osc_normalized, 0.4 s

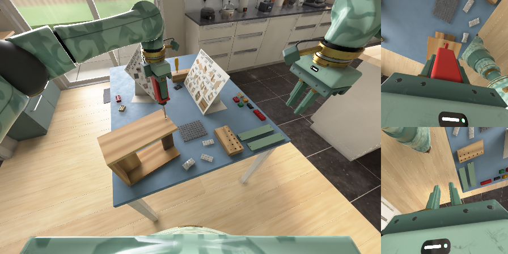R 395 -283 456, 1 -1 -100, 97 22 0, 22. L 547 108 393, 1 1 -100, -82 -57 -2, 42. Base. Head 0 50. Camera 105 0 712, 64 0 -77, 0 -100 0

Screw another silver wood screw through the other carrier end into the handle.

[0.000, 0.000, 0.000, 0.000, 0.000, 0.000, 0.59, -0.002, -0.002, -0.006, 0.000, 0.000, 0.000, 0.42, 0.000, 0.000, 0.000, 0.000, 0.000]
